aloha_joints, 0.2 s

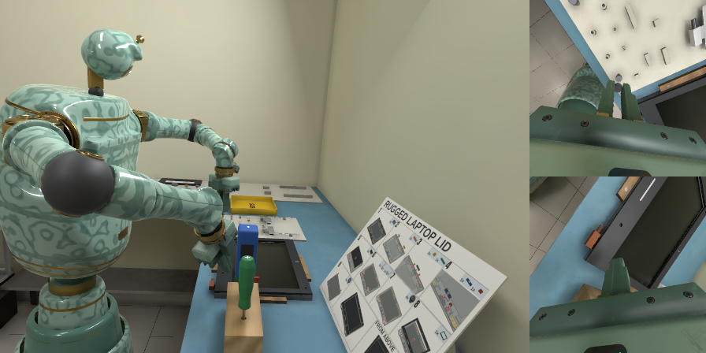R joints 98 51 -111 117 -119 48 -93, 473 -132 73, 24 44 -86, 41 76 51, 0. L joints 90 67 -93 126 -131 100 84, 396 285 91, 1 0 -100, 82 -57 0, 12. Torso joints 288. Base. Camera 574 -948 488, -3 98 -21, 100 4 7
[1.567, 1.164, -1.620, 2.195, -2.286, 1.737, 1.473, 0.11, 1.715, 0.886, -1.936, 2.047, -2.075, 0.833, -1.620, 0.00, 0.288, 0.000, 0.000, 0.000]

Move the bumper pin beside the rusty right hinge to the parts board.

[1.524, 1.255, -1.633, 2.168, -2.283, 1.673, 1.389, 0.00, 1.715, 0.885, -1.936, 2.046, -2.075, 0.833, -1.620, 0.00, 0.288, 0.000, 0.000, 0.000]
